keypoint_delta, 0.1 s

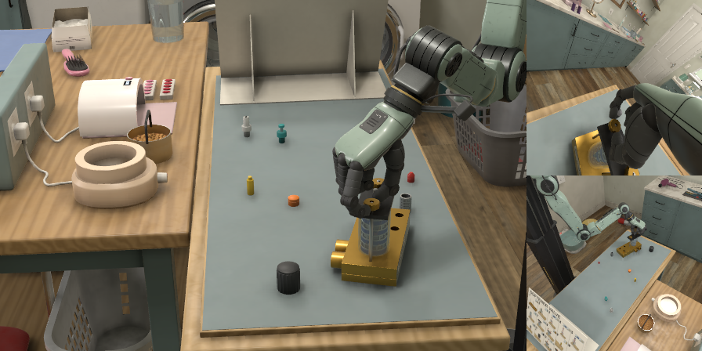R 146 665 1226, -1 100 2, -89 0 -47, 11, tips 12 34 129, 35 75 131, 8 54 81, -14 50 72. Base. Camera 808, -1 44 90, 100 3 0

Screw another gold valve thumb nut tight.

R500500500493500496507500503t498506500i502494499m500500502r500500502 B500500500
